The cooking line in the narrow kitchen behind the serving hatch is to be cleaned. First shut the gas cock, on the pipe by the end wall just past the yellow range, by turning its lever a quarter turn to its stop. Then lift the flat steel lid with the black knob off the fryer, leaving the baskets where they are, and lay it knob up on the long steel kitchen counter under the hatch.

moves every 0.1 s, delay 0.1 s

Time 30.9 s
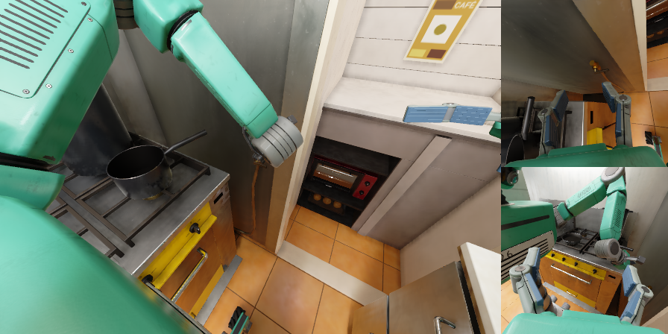C542 R556526295402515510512516598116e606468220 L509579364495562578586543471057e451488336 E530542

L494469488493498484500
L494469488494498484503
L494469489494498485500
L495473491494498487500
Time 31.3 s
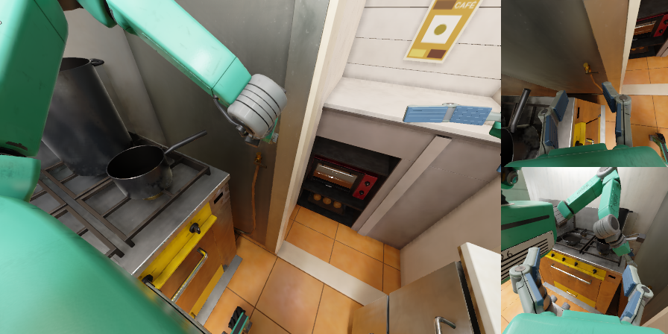C542 R556526295402515510512516598116e606468221 L507566359509570571594518471057e431483334 E530542

L497480492495498491500
L499488495498499495500
L500494498
L500498498500500499500
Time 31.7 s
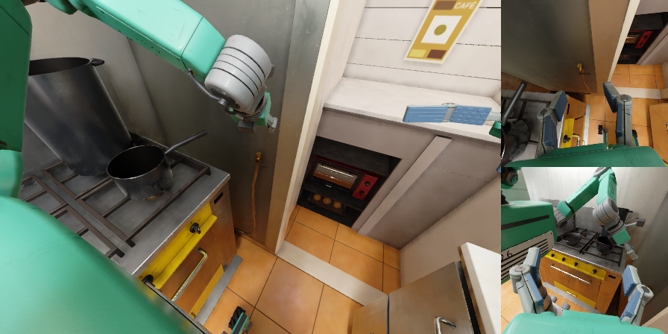C542 R556526295402515510512516598116e607468221 L506557356518572567596502472060e420483332 E530542

hold
hold
hold
hold
B498500500
